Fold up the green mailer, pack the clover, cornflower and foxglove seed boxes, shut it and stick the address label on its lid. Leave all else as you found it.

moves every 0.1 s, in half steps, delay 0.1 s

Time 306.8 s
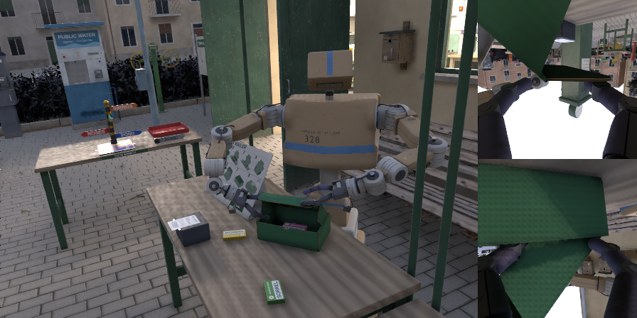C520 R516676572586549489519487597072t500458646i500546646e474614631 L550648538408528527473503404063t500541646i500461647e663618552

L498530501536494486500t500497500
L502536508537496484500
L507538517530496488500
L511538524516496498500
L513534525504496505500
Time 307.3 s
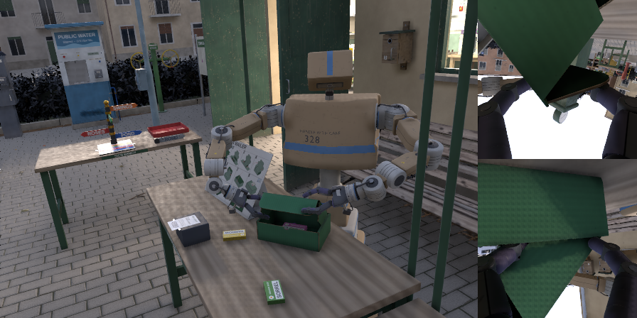C520 R516676572586549489519487597072t500458646i500547646e474614631 L550654539409530530478528406061t500539646i500461647e660621553

L509520518
L505508511499498502500
Lt500500501
L501502504t500501500
L501502504502500499500t500499500i500505500
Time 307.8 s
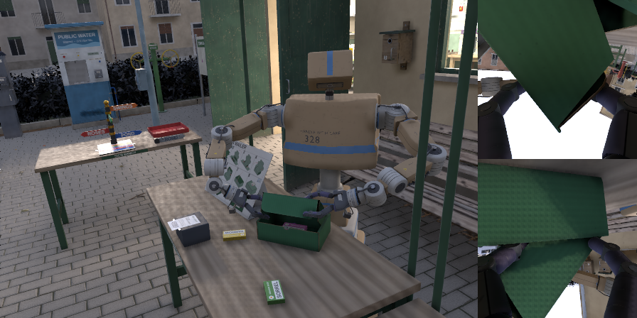C520 R516676572586549489519487597072t500458646i500546646e474614631 L551659542408527528480529406061t500538646i500461647e664626554

L504502507513500494500t500499500
L508502512526498491500t500499500
L510502514532496489500t500491499i500512498
L511502516532496487500t500481496i500524494
L508502512521498492500t500474493i500532489
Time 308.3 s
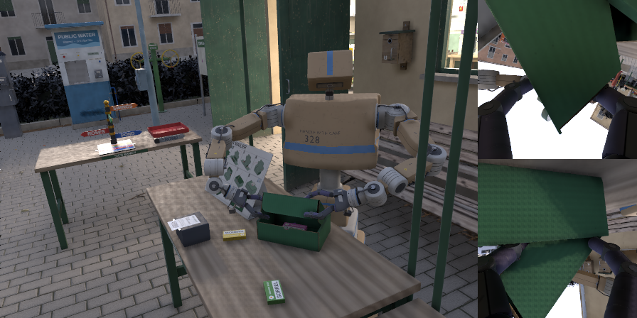C520 R516676572586549489519487597072t500458646i500546646e474614631 L552659543409527530484543411054t500538646i500467646e664627554

Lt500479494i500527491
Lt500484496i500524492
L504502499499500498500t500494500i500516496
Lt500499501i500511498
Lt500502502i500508499
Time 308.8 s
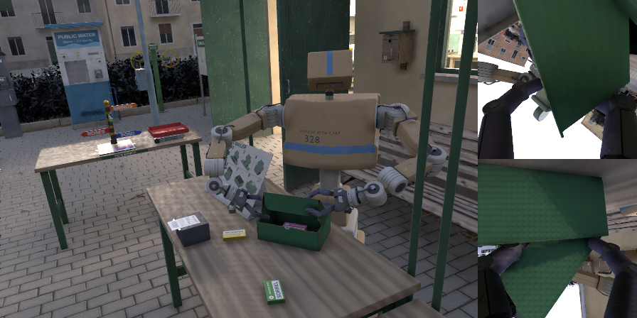C520 R516676572586549489519487597072t500458646i500546646e474614631 L553659545409527533486552416029t500521643i500476645e664627554

Lt500502501i500505499
Lt500502501i500504500
L502500501500498500500t500502500i500503499
Li500502500
Lt500501500i500501500
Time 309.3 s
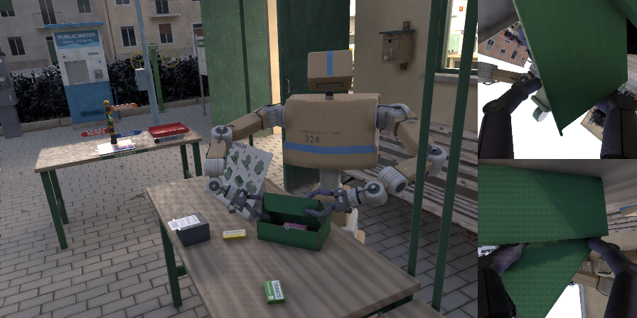C520 R516676572586549489519487597072t500458646i500546646e474614631 L553659544409528532486553416036t500526646i500474646e664627554

hold
Li500501500
Li500501500
hold
R501518502496502507500t500499500i500496501
R498522501494504514500t500495500i500500501 Li500501500
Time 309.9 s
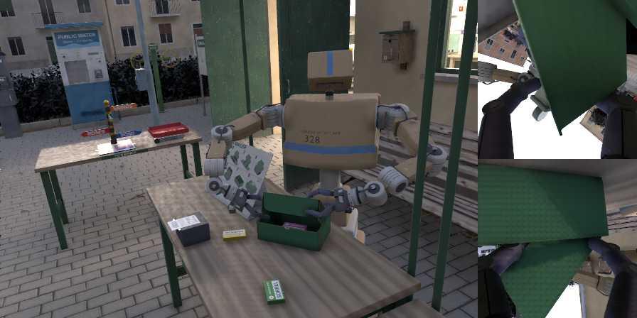C520 R516676572586549489519487597072t500458646i500546646e474614631 L553659544409527532486553416039t500528646i500473647e664627554

R498524499491508519500t500491500i500504501
R496526501487510522500t500490500i500504501
R495526504484512523500t500492500i500503502
R493524506481512522500t500497500 L501500502
R492524508483514521500i500500503
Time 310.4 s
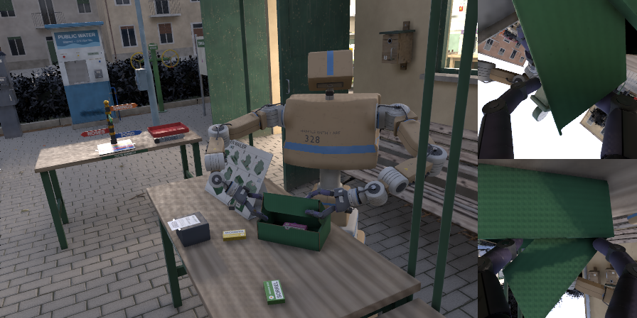C520 R516675571580558482526493596088t500448646i500553644e470613637 L553659544409527532486553416039t500528646i500472647e664627554

R492526510485518521500i500499503
R493526512487520520500i500498503 Li500501500
R493526512489520520500
R493528512493520519500i500496504
R493530512494520516500i500495504
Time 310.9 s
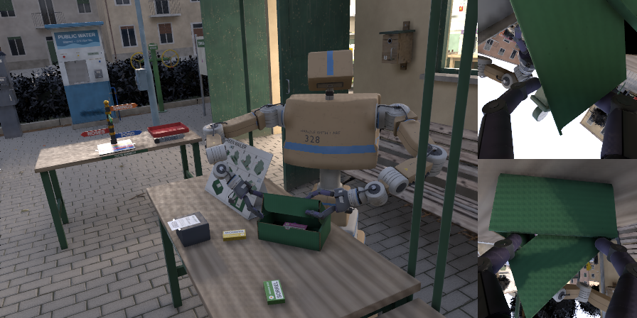C520 R514674571569565468541501591091t500447646i500555645e464614649 L553659544409527532486552416040t500529646i500472647e664627554

R495532512495516514500i500494504 L497508497511500495500t500499500
Ri500493503 L493526489527498486500
Ri500493503 L489540482538498479500
L489544482539500477500i500501500
R502532506i500492503 L491532490531500483500
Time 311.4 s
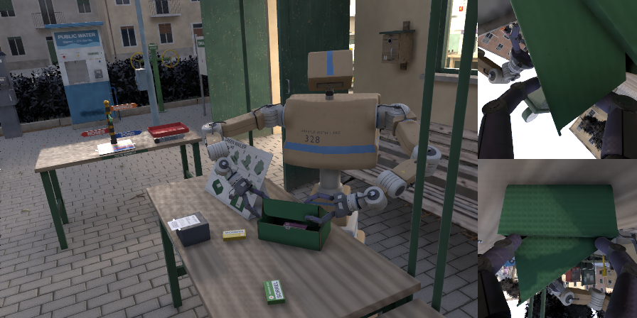C520 R512674572563568463551500586091t500447646i500555646e463614653 L552663542411529535490563423040t500529646i500472647e657627554

Ri500491503 L495514497
Ri500490503 L499504502503500497500
Ri500490502 L501502504
Ri500490502
Ri500490502
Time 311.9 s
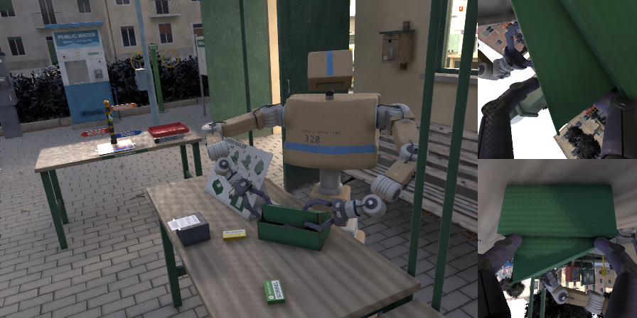C520 R512674572564568463550500586090t500447646i500555647e463614653 L551668540414531540497576435041t500528646i500471647e649625555

Ri500489502
L501504504489498505500
Ri500488502 L503506503471498516500
L503504503458498522500
L502504501451496526500
Ri500487503 L502504499451498526500
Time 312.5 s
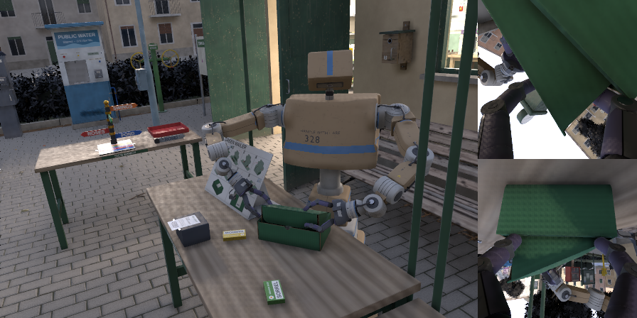C520 R513674572564568463550500586090t500447646i500554646e463614653 L551669540411529534491562422044t500530646i500469647e655629555

L499504496451498524500
L498502494449498524500
Ri500486502 L498502494449500524500
L499504498451500524500
Ri500485502 L501504502448500522500i500503499e514512506
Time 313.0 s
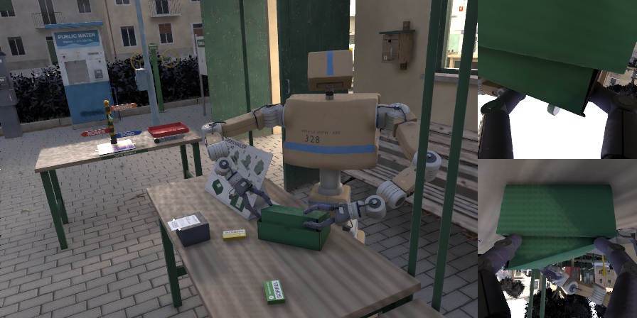C520 R513674572564568463550500586090t500447646i500554646e463614653 L551669538405521522483521404043t500529646i500469647e662634557

L504506507451498518500
L508508514454498513500
Ri500485502 L512514520473498499500
L512518522498498486500
L509520516520498476500t500502500i500496501
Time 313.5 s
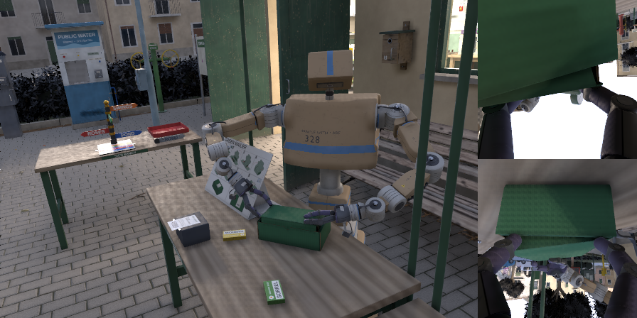C520 R513674573564568463550500586090t500447646i500553646e463614653 L552671541402517514483482403038t500528646i500474646e666636558

Ri500484503 L505522511536500472500i500494501
L502516508531500477500i500493501
L501506504513500488500i500493501
Ri500483502 Li500498500
Li500501500
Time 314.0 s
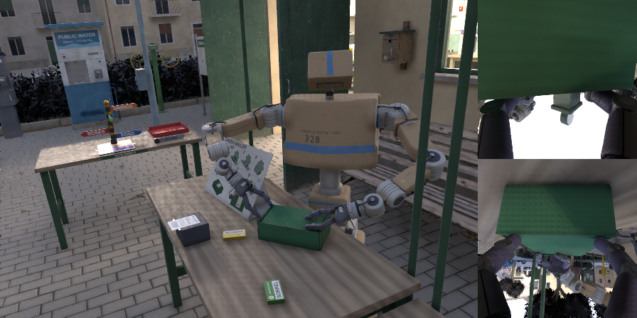C520 R513674573564568463550500586090t500447646i500554647e463614653 L553676543407531518482505402046t500531646i500469647e666633557

hold
R499518502i500483502 L501486502
R499494502 L502464501
R494468502 L504444499
R492446500 L508438498
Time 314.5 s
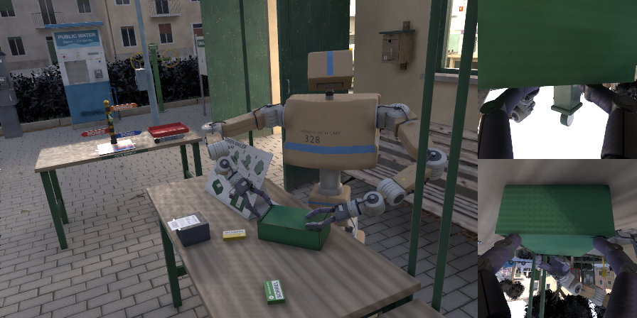C520 R513674573562569463551501586085t500447646i500549648e462614653 L553673543407531518482505402045t500531646i500469647e667631556

R493436504i500506499 L512438499
R491436505i500513499 L516440498
R494452502i500513499 L512456497
Ri500508499 L506480498
Ri500504499
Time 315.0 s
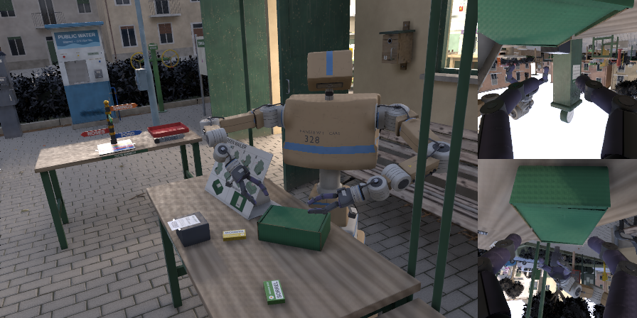C520 R510660573560569460551506586084t500447646i500548648e461608656 L556659542407531518482505402044t500531646i500470647e672625554

hold
R503498503
hold
hold
L504500501
hold
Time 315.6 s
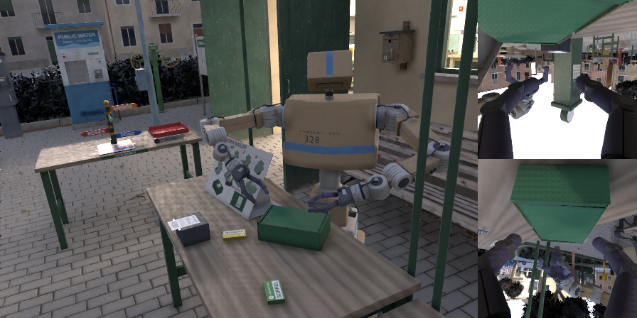C520 R510660573560569460550506586088t500447646i500552647e461607656 L555658542407531518482505402044t500531646i500470647e672624554

hold
hold
B500500503
B500498512
B500497524
B499495537
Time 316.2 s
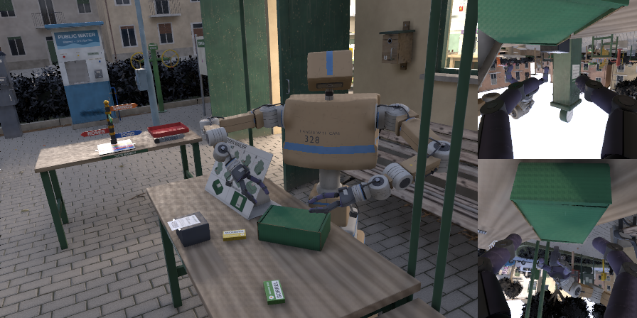C520 R511660572561569461549506587088t500447646i500552647e461607654 L557659541407531517483505401044t500531646i500470647e673624555

B499494548
B499492558
B500492565
B500491573
B499490577
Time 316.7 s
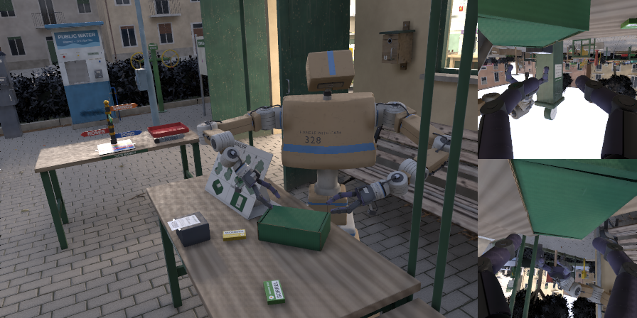C520 R524660559567569473533506594088t500447646i500552647e460607631 L576659537405531500502505400044t500531646i500470647e687624572

B499489580
B499490579
B499490580
B499490573
B500491568
